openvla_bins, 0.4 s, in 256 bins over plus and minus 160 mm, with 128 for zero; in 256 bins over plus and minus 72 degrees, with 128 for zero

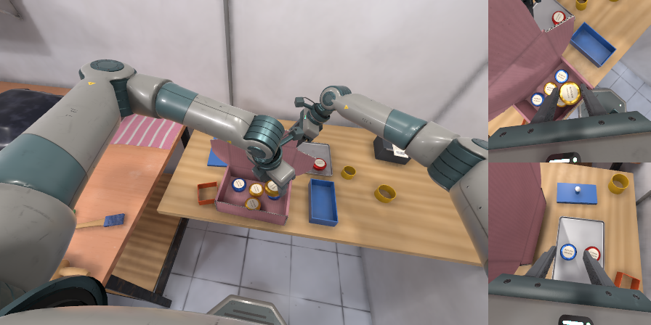R 157 -66 824, -45 48 75, 21 -76 61, 70. L 94 70 650, 21 47 86, 64 60 -48, 55. Base. Head 10 51. Camera 706, 0 -62 -78

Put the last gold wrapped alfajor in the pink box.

128 128 128 128 128 128 140 129 135 136 128 127 127 106 128 128 128 128 128
